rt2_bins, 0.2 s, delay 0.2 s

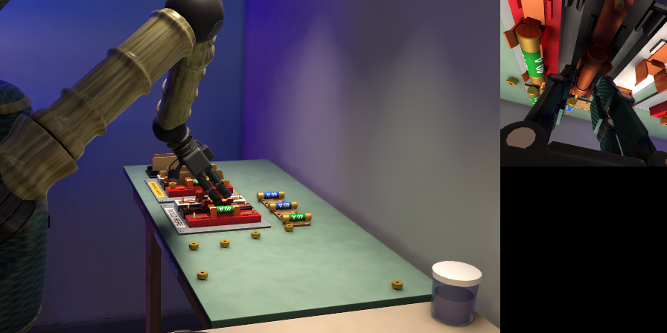R 688 241 67, 57 -8 -81, 12 99 -1, 32. Base. Camera -19 -1398 621, 42 87 -26, 90 -43 3

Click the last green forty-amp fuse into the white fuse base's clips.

0 153 111 142 128 128 128 165 128 128 128
